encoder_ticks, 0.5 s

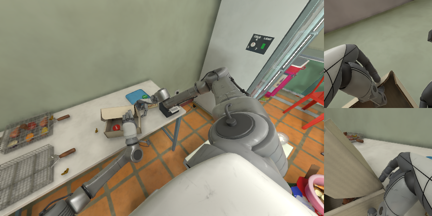R joints 51 68 -90 92 13 17 104, 621 -237 60, -14 65 -75, 94 33 12, 39, tips 13 13 128, 16 88 129, 7 48 80, -11 43 71. L joints 37 9 -76 74 -99 -69 127, 563 -174 167, 92 -40 -4, -4 1 -100, 0, tips 18 -40 124, 19 -61 123, 7 -49 68, -12 -47 60. Torso joints 747. Base. Head -39 46. Camera 115 -52 647, 54 -44 -72, -63 -78 0
2630,2822,1021,3090,2192,2242,3233,39,13,13,128,16,88,129,7,48,80,-11,43,71,2464,2149,1189,2893,922,1267,3494,0,18,-40,124,19,-61,123,7,-49,68,-12,-47,60,747,0,0,2048,1605,2569

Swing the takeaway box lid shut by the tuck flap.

2629,2823,1022,3094,2192,2239,3233,39,13,13,128,16,88,129,6,47,81,-11,43,71,2425,2174,1214,3010,1040,1359,3349,0,18,-39,124,19,-62,124,7,-48,68,-12,-47,60,747,0,0,2048,1607,2568
